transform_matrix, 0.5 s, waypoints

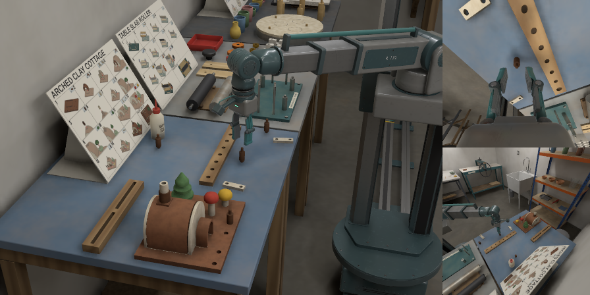R 515 -487 88, 0 0 -100, -50 -87 0, 35. Base. Camera 1973 -141 942, -83 -23 -51, -27 96 0
matrix: 0.869 -0.495 0.005 0.515 -0.495 -0.869 0.000 -0.487 0.004 -0.002 -1.000 0.088; gripper: 0.035
base: 0.000 0.000 0.000

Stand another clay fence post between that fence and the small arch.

matrix: 0.868 -0.496 0.001 0.512 -0.496 -0.868 -0.002 -0.487 0.001 0.001 -1.000 0.030
